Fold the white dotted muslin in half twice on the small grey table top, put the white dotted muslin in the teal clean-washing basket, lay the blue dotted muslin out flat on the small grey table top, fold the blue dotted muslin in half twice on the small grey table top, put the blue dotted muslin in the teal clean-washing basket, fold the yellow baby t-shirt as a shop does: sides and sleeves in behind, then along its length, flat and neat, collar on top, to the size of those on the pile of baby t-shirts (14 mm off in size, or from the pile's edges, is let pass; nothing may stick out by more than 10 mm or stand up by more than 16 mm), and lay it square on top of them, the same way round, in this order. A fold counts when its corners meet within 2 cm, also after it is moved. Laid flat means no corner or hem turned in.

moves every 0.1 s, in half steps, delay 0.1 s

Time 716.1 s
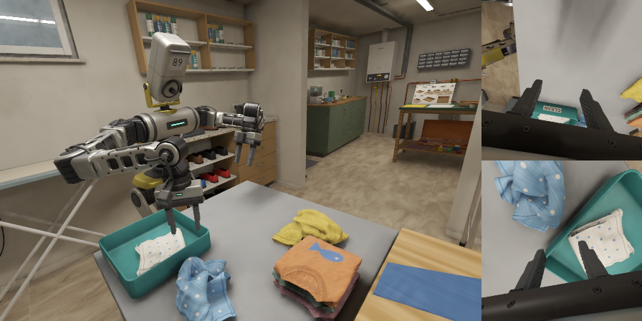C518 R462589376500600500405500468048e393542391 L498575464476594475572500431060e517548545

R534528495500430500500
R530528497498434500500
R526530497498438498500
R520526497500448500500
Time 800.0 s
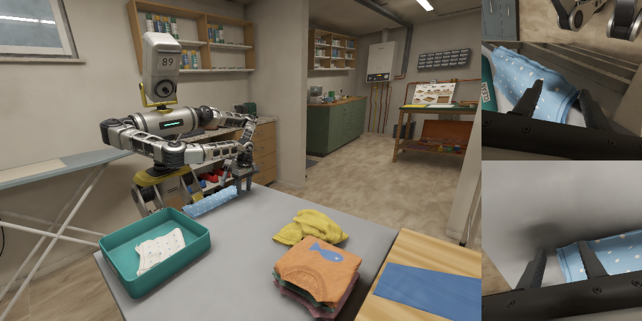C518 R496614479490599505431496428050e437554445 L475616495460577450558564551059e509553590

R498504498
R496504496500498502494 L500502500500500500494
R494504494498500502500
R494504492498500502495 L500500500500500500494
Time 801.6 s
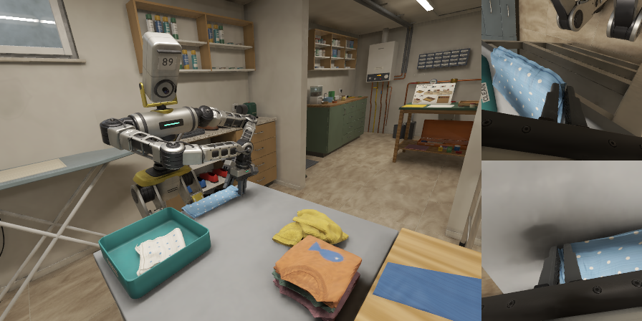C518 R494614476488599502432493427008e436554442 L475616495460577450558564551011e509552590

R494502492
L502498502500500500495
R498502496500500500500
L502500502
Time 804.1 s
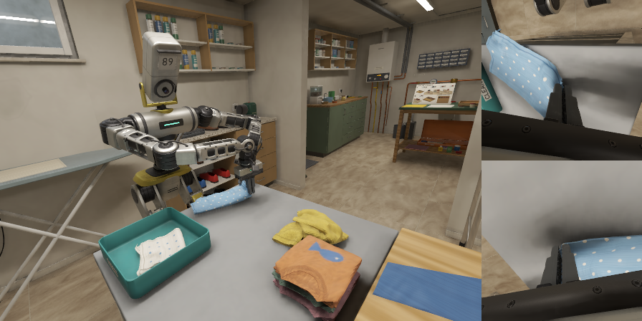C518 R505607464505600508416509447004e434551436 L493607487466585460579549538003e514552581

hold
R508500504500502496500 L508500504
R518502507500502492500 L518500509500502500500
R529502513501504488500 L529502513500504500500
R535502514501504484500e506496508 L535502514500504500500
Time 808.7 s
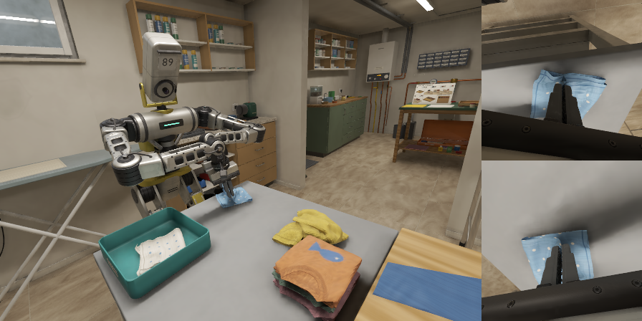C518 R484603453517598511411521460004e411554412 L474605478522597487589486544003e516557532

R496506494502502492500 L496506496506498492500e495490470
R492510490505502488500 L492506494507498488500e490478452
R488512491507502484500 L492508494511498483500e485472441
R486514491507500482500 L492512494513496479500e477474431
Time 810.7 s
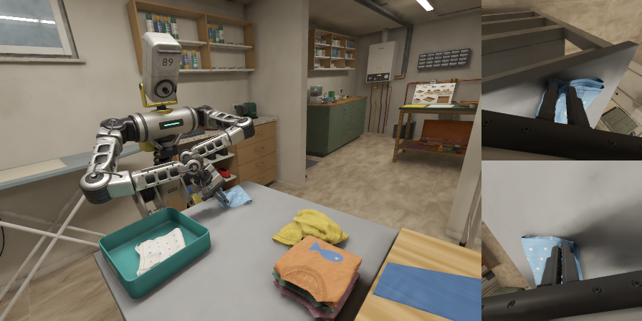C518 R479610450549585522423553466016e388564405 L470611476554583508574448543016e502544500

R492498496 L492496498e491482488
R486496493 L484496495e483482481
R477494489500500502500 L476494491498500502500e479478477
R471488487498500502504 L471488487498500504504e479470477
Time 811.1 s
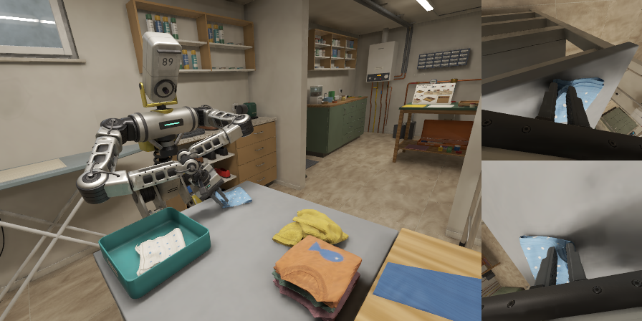C518 R476609448548585522422553466016e385564404 L466610475554584508574448543016e499539497

R469482487496500504500 L472482491496502510500e489460486
R471478487496500508513e487476487 L476478495493504516513e502456502
R474474491496504510500 L486476501491502520500e521468521
R478468493496506510514 L492472502489500523514e534476535
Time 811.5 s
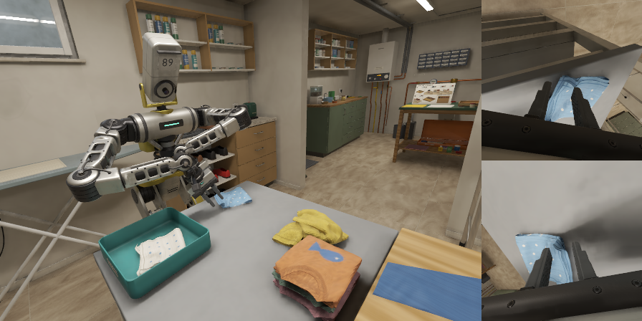C518 R470604446544588519420548465033e382559402 L461605474545589503579458544033e499531497

R480468495496506510500 L494472502489502525500
R484468495496506508508 L496472502489502523508
R488474497496506506500 L498478502491500518500
R490480498498504506500 L498484502493500514500
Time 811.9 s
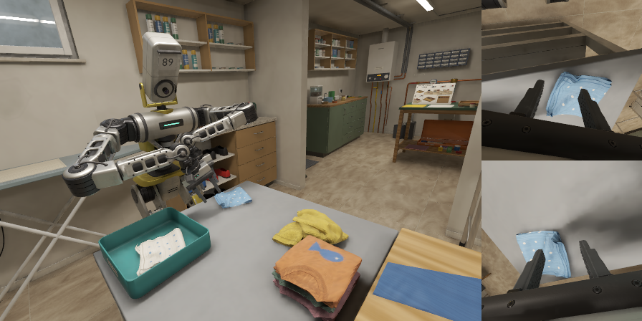C518 R466597445540591514415542468055e382555401 L460600474530595496585475546055e507528506

R494490500500502504500 L500492500496500508500
L500496500
L500500500500500500500
hold
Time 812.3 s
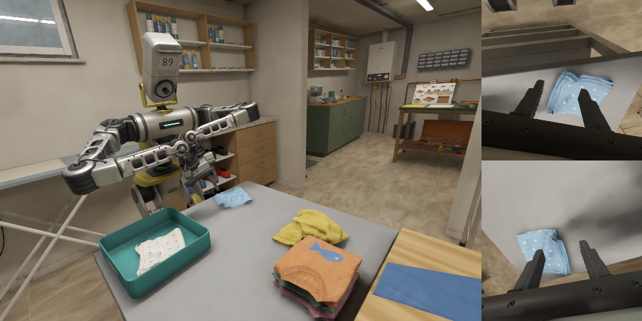C518 R465596445538591514414541469055e383554400 L460598474526596494586479546055e509528508

L502502500
L506502498500494504500
L514504497500486506496
L522506497500478510500
L526508495501474512497
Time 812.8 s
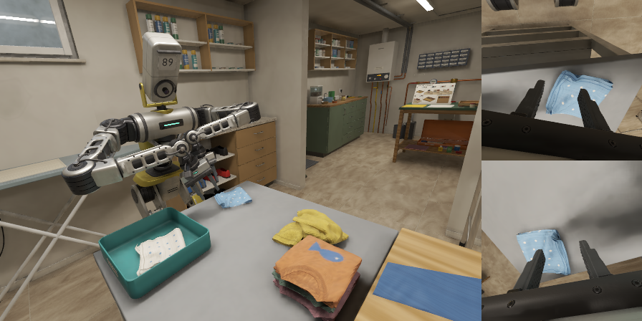C518 R465596445538591514414541469055e383554401 L462599474524597496583482552051e511530511

L528510493499470514500
L528510493499468514497
L530512493499468514500
L530514493499468514497
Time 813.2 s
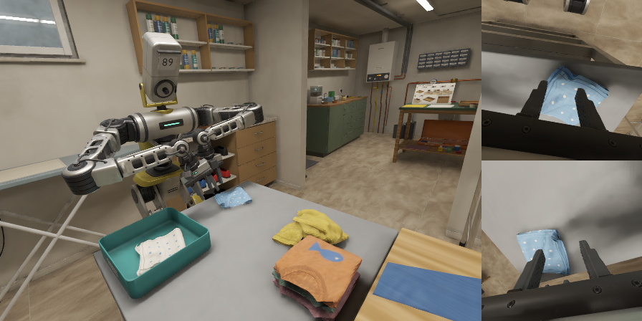C518 R465596445538591514414541469055e383554400 L468601472514599500571490570045e515533519

L532516493499468514500
L530518493499468512500
L528522495498470510500
L524528495498472510500e507514522
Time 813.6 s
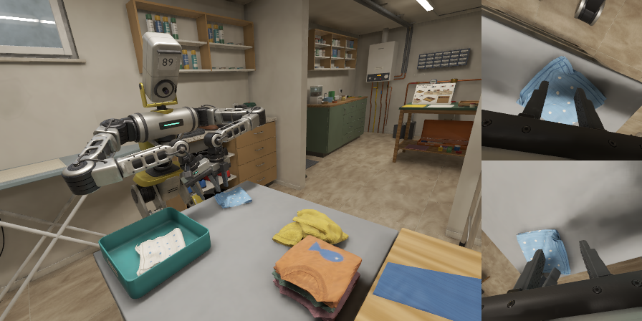C518 R465596445538591514414541469055e383554400 L475605471504600501553497585042e518537525

L518532495498480506500
L510534498498490502500
L502530500
L500522500
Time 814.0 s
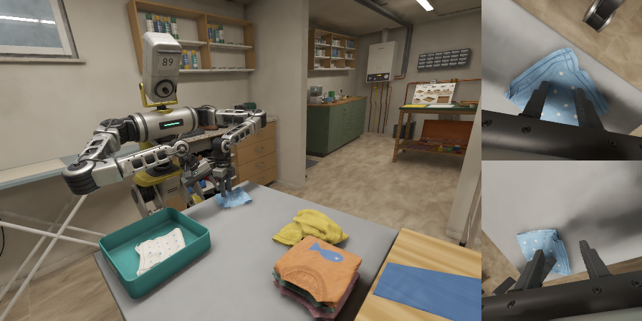C518 R465596445538591514414541469055e383554401 L478612470500600500542500591042e518541527

L496512500500500500497
L490504502500500500508
L484502507
L482502509
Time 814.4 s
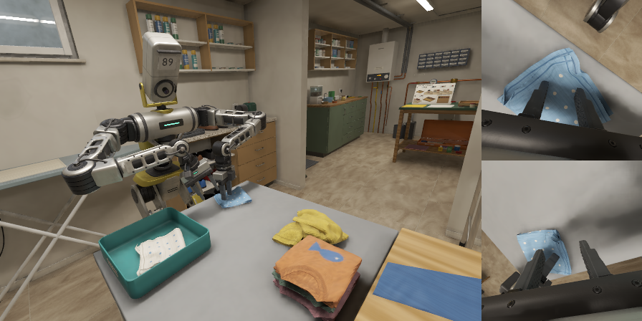C518 R465596445538591514414541469055e383554401 L477614470500600500542500591042e518541527

L482502509
L480502511
L478502511500500500510
L478502511
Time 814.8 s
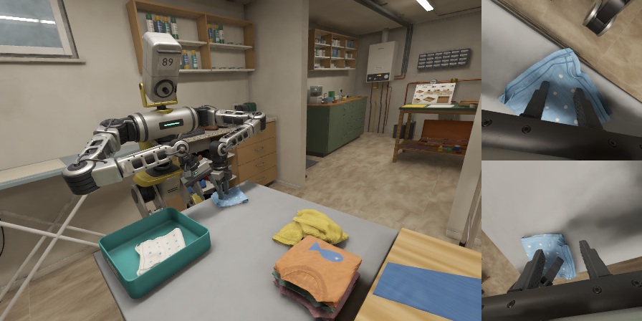C518 R465596445538591514414541469055e383554401 L473614472500600500542500591049e518542526

L480502509500500500490
L482502509
L484502509
L488502507
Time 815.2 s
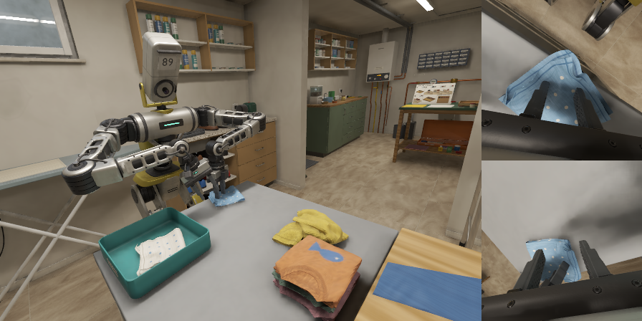C518 R465596445538591514414541469055e383554400 L470614474500600500542500591040e518542525

L492502504
hold
hold
hold
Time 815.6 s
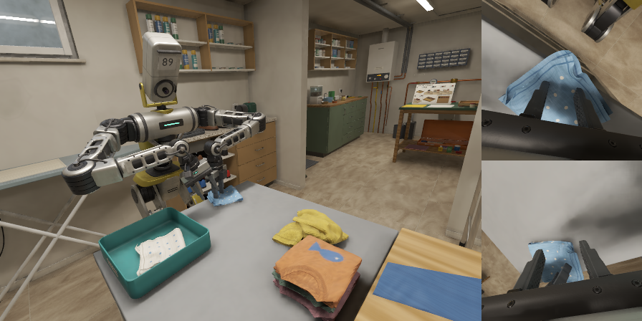C518 R465596445538591514414541469055e383554400 L468614474501600500542500591040e517543525

R500496500 L498498502e500492498
R500484500e500484500 L498486502e500480498
R500466500e502468500 L498470500e500466498
R500454500e502458500 L500454500e500458500
R500448500e502454500 L500448500e500454502
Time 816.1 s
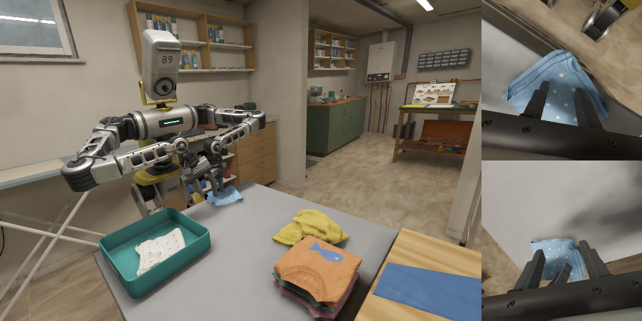C518 R465591445538591514414541469055e383548400 L468609475500600500542500591040e517536524

R500450500e502454500 L500450500e500452502
R500458500e500456500 L500456500e500456500
R500462500e500458500 L500460500e500458500
R500464500e500460500 L500464500e500460500
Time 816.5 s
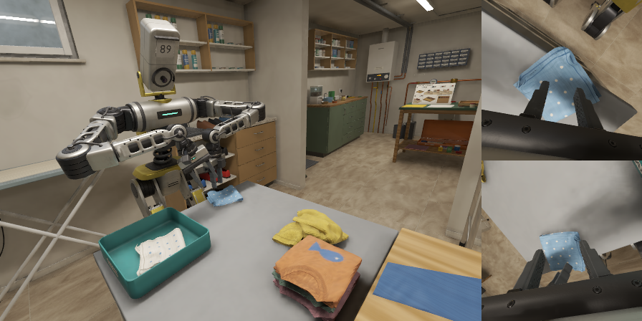C518 R465581445538591514414541469055e383538400 L468598475500600500542500591040e517526525

R500472500e498466502 L500474500e498466500
L500488500
hold
hold
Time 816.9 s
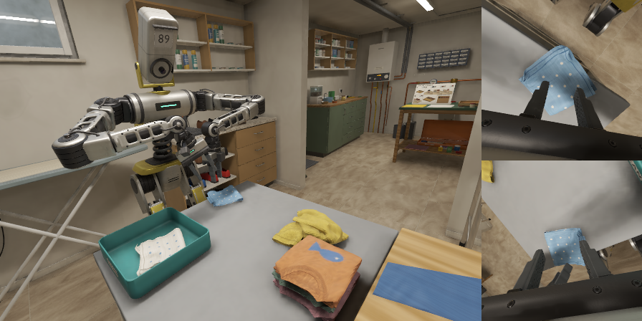C518 R465576445538591514414541469055e383534401 L468594475500600500542500591040e517522524

hold
R500498500
R498500502500502500500 L502500500500502502500
R490508508500506498500 L508500508496502502500
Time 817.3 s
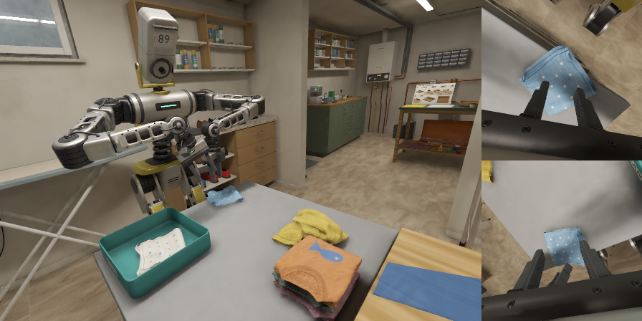C518 R465576445538591514414541469055e383534401 L468594475500600500542500591040e517522525

R483518519500510496500 L515500515492504504504
R473526529502516494500 L521500525488506507500
R470532535502520494503 L525500529484508509503
R468538541502522492500 L527500533482508509500
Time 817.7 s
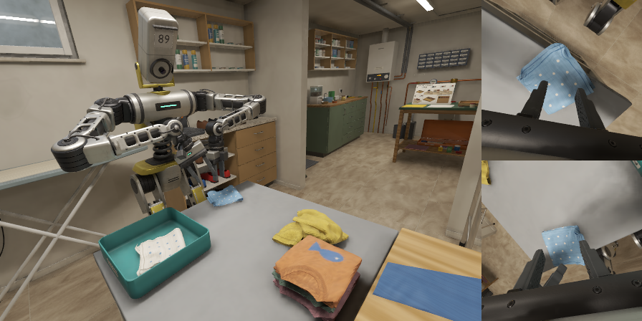C518 R460581450543590510413544479058e379539402 L473594479495600492546510588047e521522537

R470542543502524490500 L530502535482508509500
R472542545501526488500 L528502535480510511500
R476542545501526488504 L528502535481510513504
R480544545501526486500 L528504535479508513500
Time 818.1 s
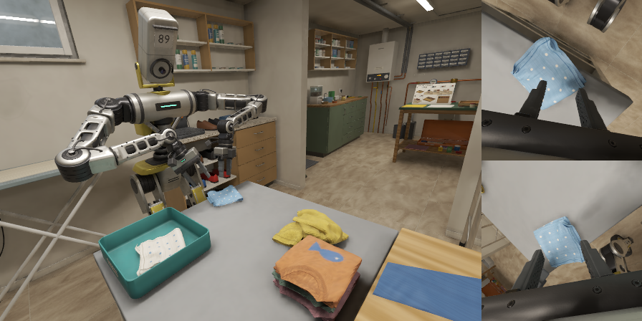C518 R455589459551586503414551493062e377550406 L478594486487597480550524583051e522522559

R486546545499526484503 L526506535479508513500
R494546546499524482500 L523510533479508515500
R500544546497524482503 L521516531479508515504
R506542544497524482500 L519520527479508515500
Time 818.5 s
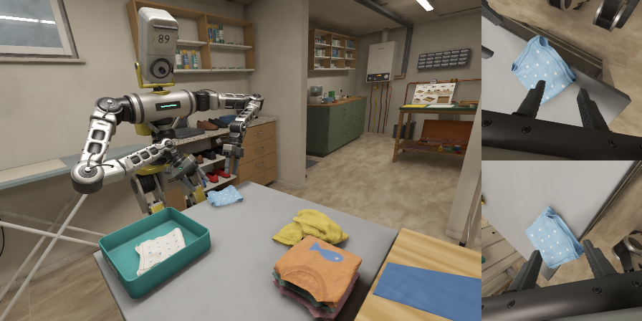C518 R453599469560579493421561509068e377564417 L483596493476591466551542575055e517522578

R512538542497522482500 L515520525481508513500
R513530533497518484500 L511518520484506511500
R511520526498512490500 L507514512490504506500
R507510512498506494500 L504508506494502504500
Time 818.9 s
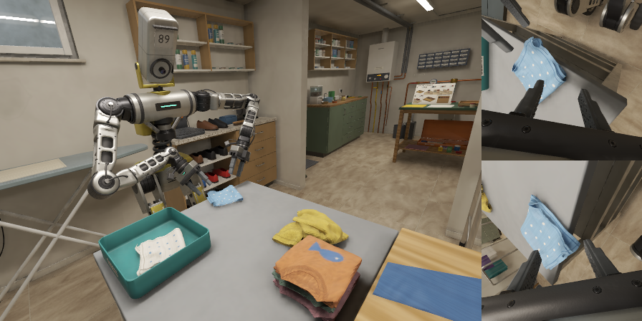C518 R455607477567572482431570519068e378574428 L486600498466583455550556566055e513522586

R502502502498502498503
R500500500 L500500500500500500500
hold
hold
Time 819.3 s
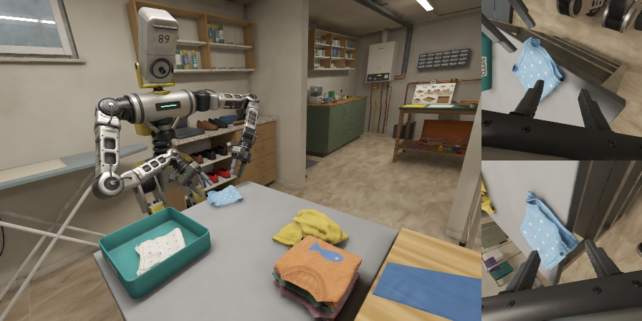C518 R455608478568571480432571519071e379574429 L487601498465582454549558565055e513522587

hold
R506502500500500500505
R512506499500500500513
R518510501
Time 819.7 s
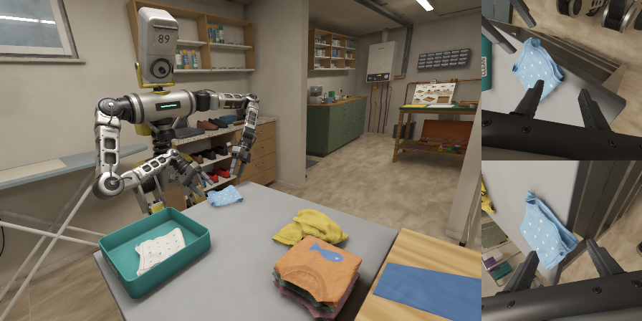C518 R456608478568571480432571519084e379575429 L487601498465582454549558565055e513522587

R522512501500500500505
R524514499
R524516497
R522518497
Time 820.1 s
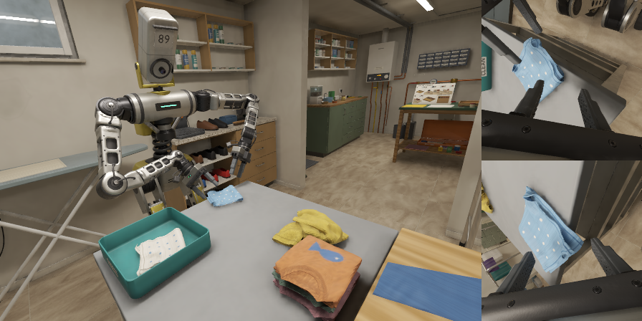C518 R461611478568571480432571519089e382575431 L487601498465582454549558565055e513522587

R522518495500500500503
R522518495
R520518493
R514514493
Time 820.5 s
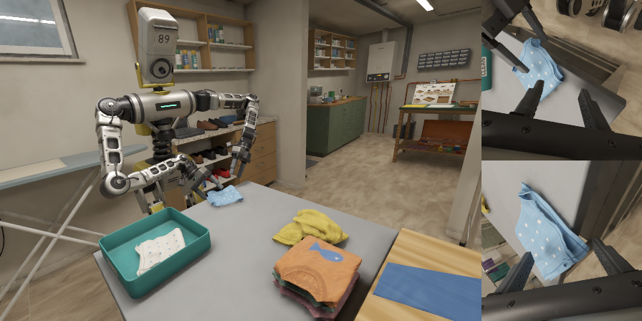C518 R466615477568571480432571519092e384575431 L487601498465582454549558565055e513522587

R510510496
R502504500
R496496502500500500492
R490494502e500496492
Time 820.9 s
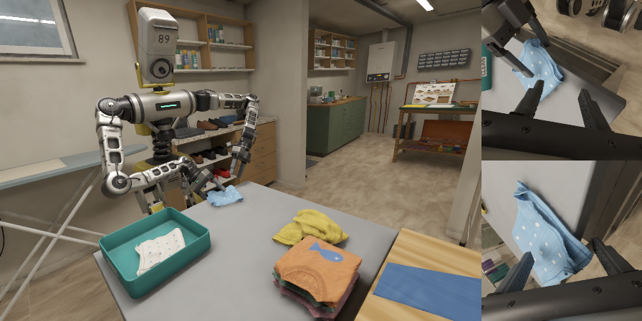C518 R467616476568571480432571519092e384575431 L487601498465582454549558565055e513522587

R488494503500500500489
R486494503
R484494505500500500491
R488494505
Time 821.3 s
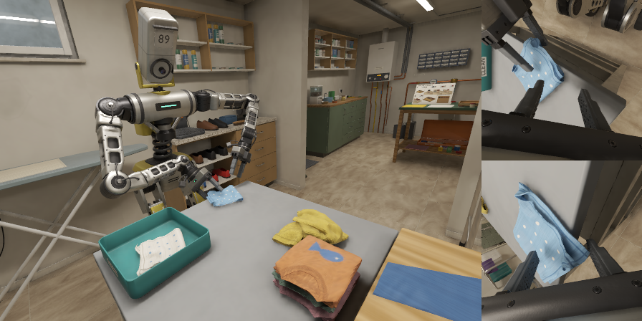C518 R464615477568571480432571519067e383575430 L487601498465582454549558565055e513522587

R492494502500500500492
R494494502
R494492502500500500492
R494494502
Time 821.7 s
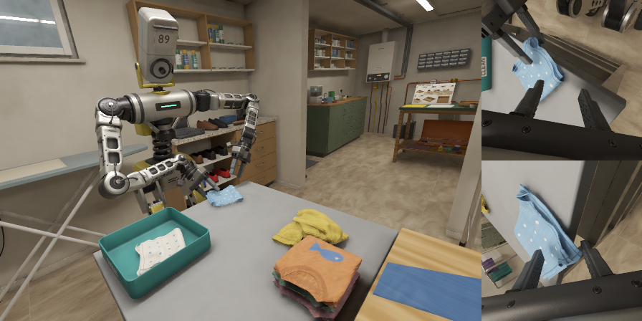C518 R463614478568570480432571519051e383575430 L487601498465582454549558565055e513522587

R496496500500500500490
R498496500
R498496500500500500484
hold
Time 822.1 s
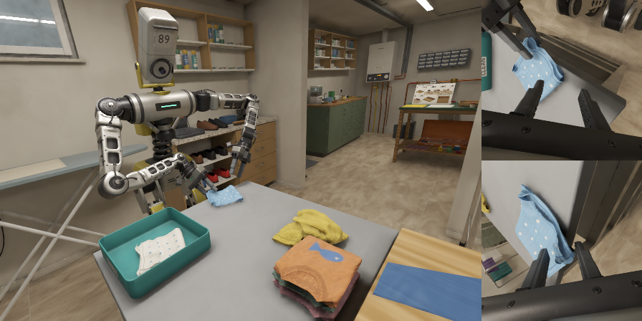C518 R462613478568570480432571519027e382575430 L487601498465582454549558565055e513522587

R500498500
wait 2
R500500500
hold
R498500500500500500497
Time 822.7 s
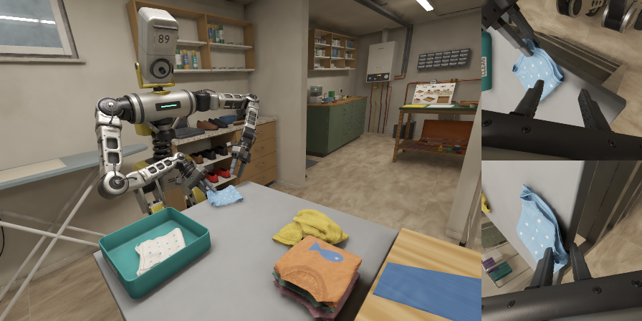C518 R462612478568570480432571519025e382575430 L487601498465582454549558565055e513522587

R498498500500500500496
R496496502500500500496
R494496502
R494496500500500500494
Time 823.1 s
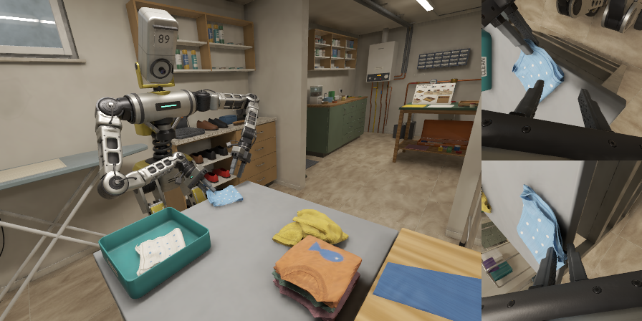C518 R461612478568570480432571519018e382575430 L487601498465582454549558565055e513522587

R496498500
R498502500
R498502502500500500497
R500500500500500500497
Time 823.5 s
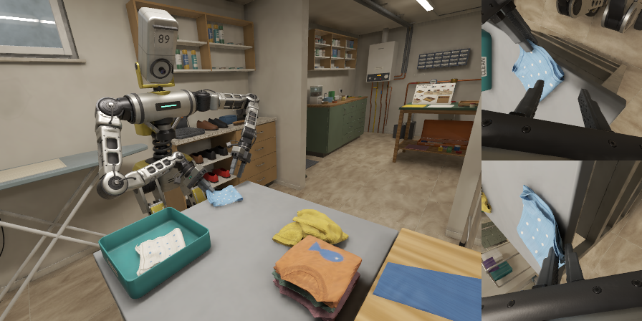C518 R460612478568570480432571519007e382575430 L487601498465582454549558565055e513522587

R500500500
R500500500500500500495
hold
hold
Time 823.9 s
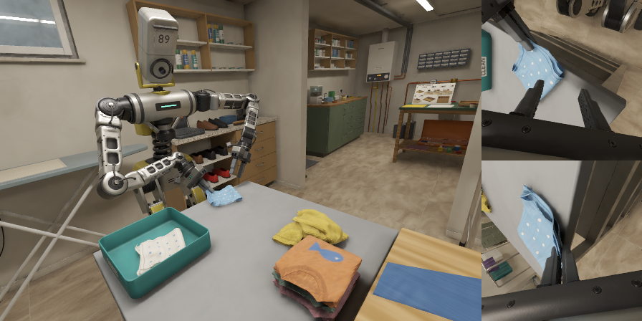C518 R460612478568570480432571519004e382575430 L487601498465582454549558565055e513522587

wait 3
R504486500500500502500
R510468500502502506500
R516452495502504510500
R520440491502504510500
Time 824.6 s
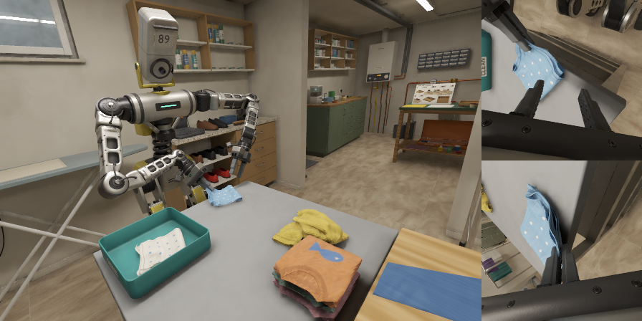C518 R462606478565573480430568521004e385574430 L487601498465582454549558565055e513522587

R524434489505506512500
R527432487505506516500
R529434485505506518500
R529436483507508518500
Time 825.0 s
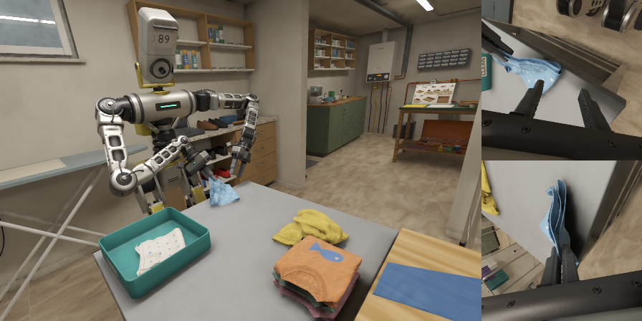C518 R468591475556581480424559526004e396571431 L487601498465582454549558565055e513522587

R529436479507508518500
R527436477507510518500e560466501
R523436471507510516500e558450487
R516438465507512516500e549438472
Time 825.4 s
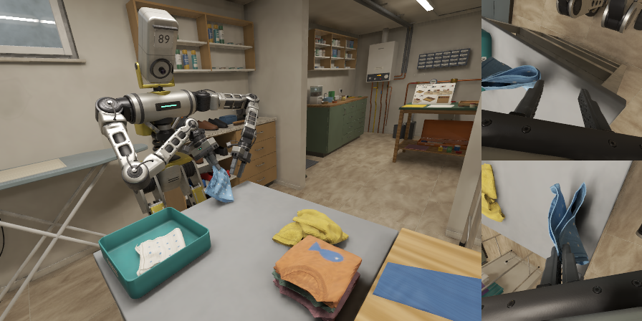C518 R473579471545587481419549534004e409564431 L487601498465582454549558565055e513522587

R510440458507514514500e538432464
R506442452507516514500e526428457
R502446446507518512500e514428453
R495452440504520510500e502432454
